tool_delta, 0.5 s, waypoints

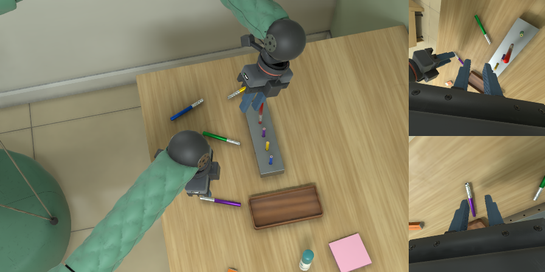R -52 1515 583, 16 99 1, 11 -2 99, 30. L 52 1398 733, -34 91 -26, 84 41 34, 24. Camera 1576, -4 90 43, 100 4 0

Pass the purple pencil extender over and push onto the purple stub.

R508483517504518509500 L457451515538514487500
